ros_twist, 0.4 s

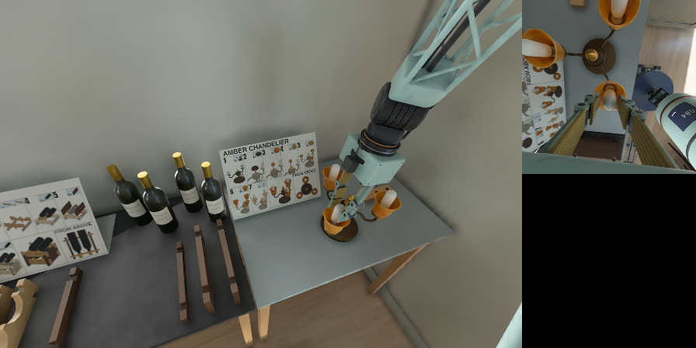R 526 113 234, -6 11 -99, -84 -54 0, 43. Base. Camera 58 233 780, 69 20 -69, 28 -96 0

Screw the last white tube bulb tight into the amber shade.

twist: {linear: {x: -0.001, y: 0.001, z: 0.000}, angular: {x: -0.10, y: -0.13, z: 1.49}}
gripper: {position: 0.043}
cmd_vel: {linear: {x: 0.000, y: 0.000}, angular: {z: 0.000}}
